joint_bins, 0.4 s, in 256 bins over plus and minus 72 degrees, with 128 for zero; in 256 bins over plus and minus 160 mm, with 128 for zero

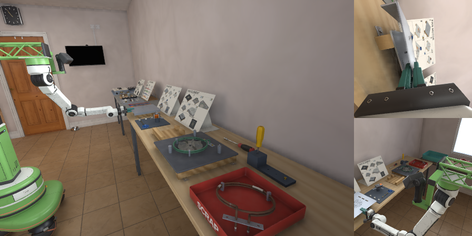R joints -67 32 70 76 -12 2 72, 996 139 64, 100 0 0, 0 0 100, 9. Torso joints 455. Base. Camera 744 -1656 479, 36 89 -29, 92 -39 -5

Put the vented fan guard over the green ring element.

127 128 129 130 127 126 128 0 128 128 128 128
